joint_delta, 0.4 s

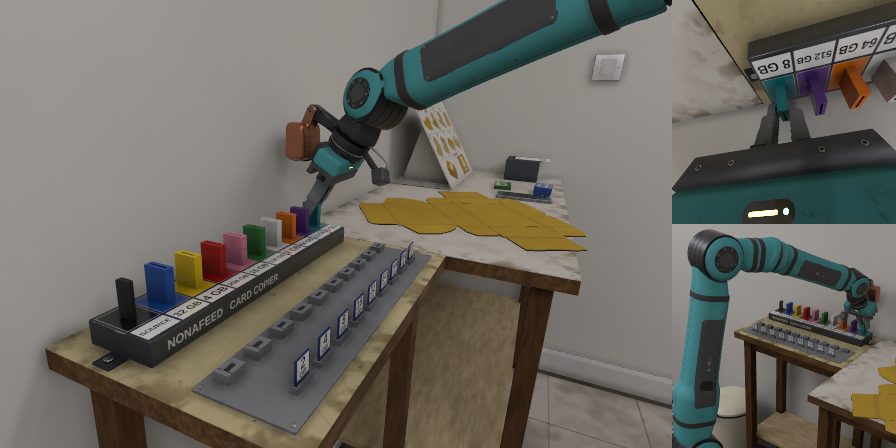R joints 16 5 107 13 39 -25, 775 -177 66, 51 0 -86, 0 100 0, 15. Camera 415 482 258, 41 -87 -29, -90 -44 4

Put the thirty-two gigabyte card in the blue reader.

R488486480443523606500
